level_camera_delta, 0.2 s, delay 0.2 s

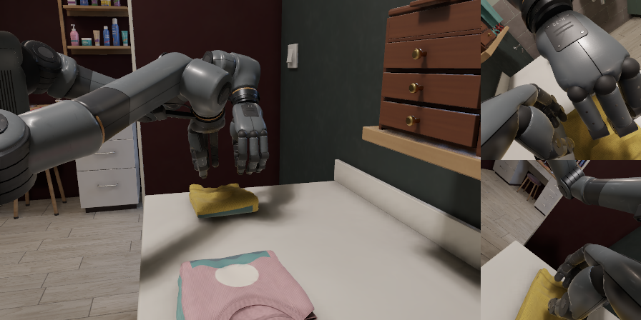R -86 214 807, 3 99 12, -17 -12 98, 27, tips 17 25 123, 25 69 125, 6 68 125, -15 69 121. L 1 213 825, -7 100 6, -27 -7 96, 26, tips 17 -25 124, 25 -68 124, 6 -68 125, -15 -69 121. Base. Camera 310, 0 24 97, 100 1 0

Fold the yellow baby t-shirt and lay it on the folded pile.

R509519460503500501501t500500501i500500500m500500500r500500500 L509520462501500501501t500500500i500500501m500500500r500500500 B500500500
